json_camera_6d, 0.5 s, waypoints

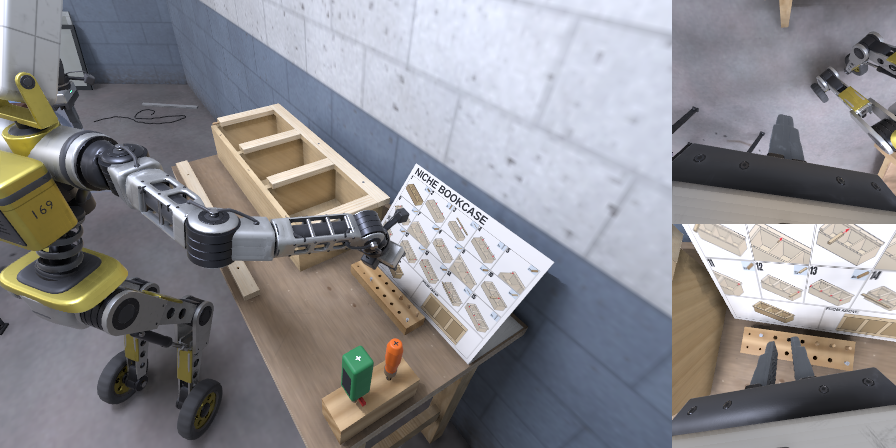R 123 91 920, 30 39 87, 79 42 -46, 20. L -822 -314 1187, -1 75 66, 26 64 -73, 0. Base. Camera 810, 1 -75 -66
{"right": {"position": [0.123, 0.091, 0.920], "rotation": [0.542, -0.821, 0.182, 0.786, 0.417, -0.456], "gripper": 0.020}, "left": {"position": [-0.822, -0.314, 1.187], "rotation": [0.967, -0.163, 0.197, 0.256, 0.637, -0.727], "gripper": 0.000}, "base": [0.000, 0.000, 0.000]}

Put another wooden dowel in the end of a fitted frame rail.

{"right": {"position": [0.162, 0.161, 0.924], "rotation": [0.540, -0.821, 0.183, 0.785, 0.413, -0.462], "gripper": 0.020}, "left": {"position": [-0.822, -0.314, 1.187], "rotation": [0.967, -0.162, 0.198, 0.256, 0.638, -0.726], "gripper": 0.000}, "base": [0.000, 0.000, 0.000]}
